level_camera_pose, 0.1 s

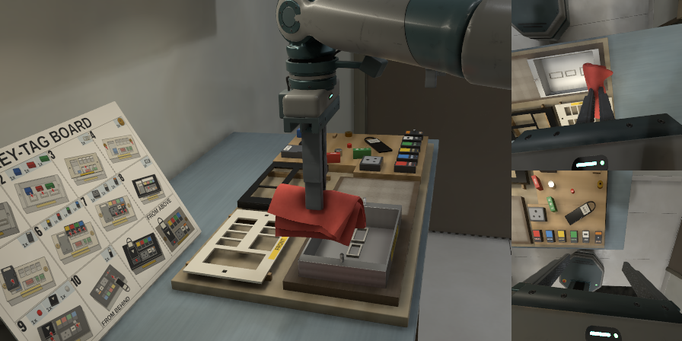R 422 268 1245, 0 100 0, 47 0 88, 128. L 65 312 678, -1 100 -1, -35 -1 -94, 10. Base. Camera 469, -3 36 93, 100 7 0
R606567561500600500547500588128 L516578420499600499465499406010 B500500500

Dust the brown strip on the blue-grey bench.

L523578440500600500465500406005
